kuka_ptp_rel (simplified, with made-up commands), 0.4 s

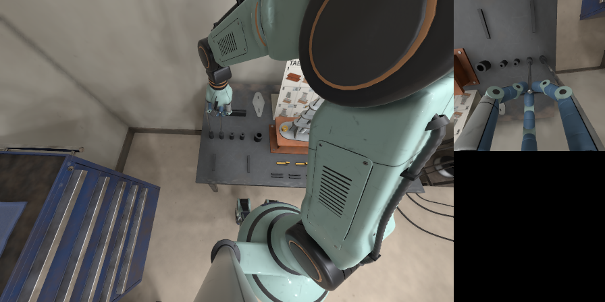R joints -32 22 102 -5 50 -18, 402 259 985, 0 0 -100, 59 80 0, 9, tips 0 -11 147, 11 7 147, -11 6 147. Torso joints 276. Base. Camera 29 213 1500, 37 2 -93, 5 -100 0

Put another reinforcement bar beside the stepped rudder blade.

GRIP(0.3)
SET_thumb({thumb_x 0.0, thumb_y 2.7, thumb_z -1.5})
SET_index({index_x -4.2, index_y -2.1, index_z -2.4})
SET_middle({middle_x 4.1, middle_y -2.8, middle_z -2.5})
